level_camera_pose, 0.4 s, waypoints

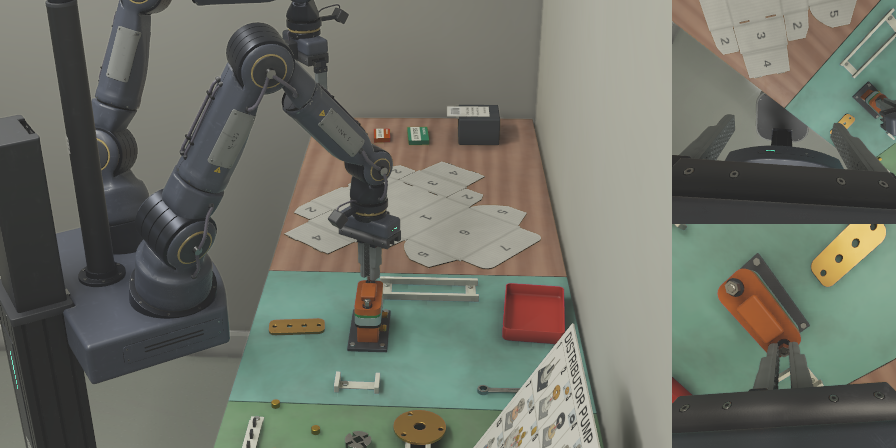R 37 943 1675, 0 100 0, -80 0 61, 11. L -79 679 1950, 0 100 0, 49 0 -87, 110. Base. Camera 1911, -1 45 89, 100 3 0
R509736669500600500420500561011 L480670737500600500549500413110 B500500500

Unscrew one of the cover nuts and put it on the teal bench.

R509736669499600500406499533000 L480670738500600500549500413110
